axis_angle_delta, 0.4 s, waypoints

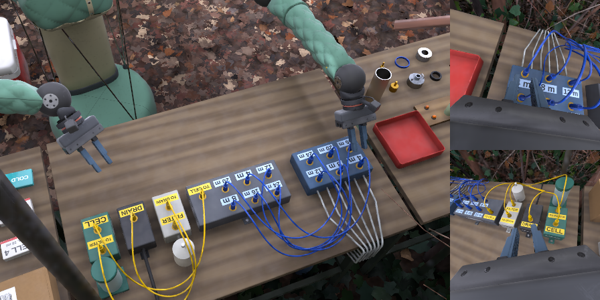R 846 -140 211, 73 23 -65, 30 -96 0, 26. L 1080 573 108, 67 -11 -73, -15 -99 1, 23. Camera 1548 -171 1305, -46 27 -85, 47 88 2

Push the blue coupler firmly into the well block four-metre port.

right position: -0.1 0.0 0.0; rotation: 0.88 -0.48 0.06 0.1
left position: 0.5 -0.2 -0.6; rotation: 0.57 -0.66 0.49 0.3
